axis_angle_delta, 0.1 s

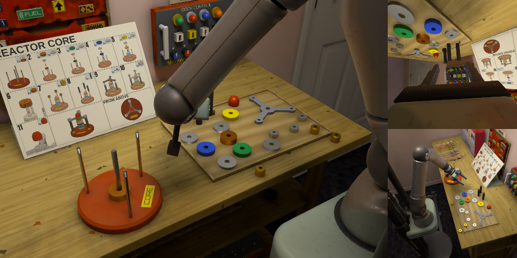R 447 209 1000, 66 -49 -57, 60 80 0, 66. Base. Camera -211 582 1479, 70 -42 -58, -51 -86 1

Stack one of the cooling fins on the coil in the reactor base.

position: 1.4 -4.7 -1.7; rotation: 0.00 0.00 1.00 6.0
base: 0.0 0.0 0.0
